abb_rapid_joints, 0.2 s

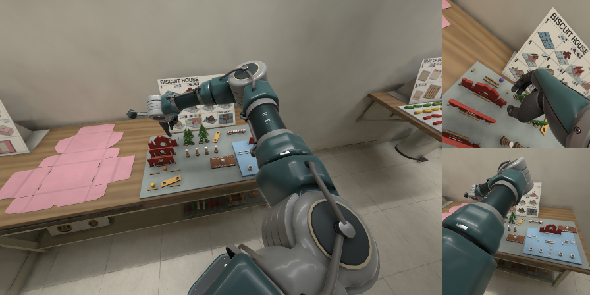R joints 98 39 -117 81 61 -62 88, 681 -237 135, 0 2 -100, 85 -53 -1, 31, tips 15 24 124, 23 69 126, 6 70 125, -10 40 65, -21 39 59. Torso joints 709. Base. Head -43 49. Camera 112 -57 628, 48 -45 -75, -68 -73 0
MoveAbsJ [98.4,39.4,-117.1,81.4,60.6,-61.7,88.0], vmax, fine, tool0;
g_MoveTo 30.7;
Set_thumb [14.9,24.1,124.0];
Set_index [23.3,69.5,125.6];
Set_middle [6.0,70.1,125.4];
Set_ring [-9.5,40.2,65.5];
Set_little [-21.4,38.8,59.3];
Set_torso [709.2];
Set_base [0.0,0.0,0.0];
Set_head [-43.0,48.7];

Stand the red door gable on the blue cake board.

MoveAbsJ [97.1,31.8,-117.7,73.5,63.3,-61.2,87.7], vmax, fine, tool0;
g_MoveTo 30.5;
Set_thumb [15.0,24.0,124.0];
Set_index [23.3,68.8,125.6];
Set_middle [6.0,70.2,125.3];
Set_ring [-9.6,40.9,64.8];
Set_little [-21.0,38.9,58.9];
Set_head [-42.9,48.7];
